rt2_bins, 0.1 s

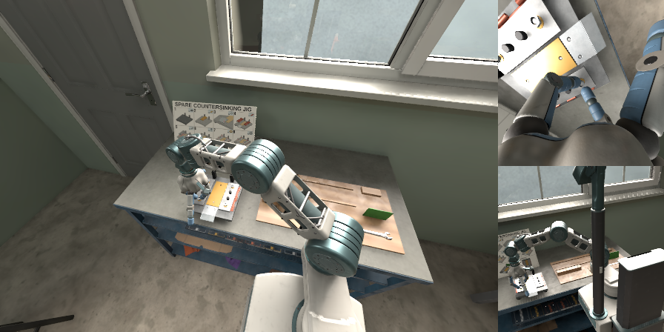R 380 489 67, 0 0 -100, -22 98 0, 8, tips 0 -14 158, 124 0 138, 0 13 157, -124 0 138. Base. Camera 17 182 728, 65 16 -74, 24 -97 0

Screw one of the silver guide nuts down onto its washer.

0 128 128 133 128 128 128 242 128 128 128 128 128 128 128 128 128 128 128 128 128 128 128
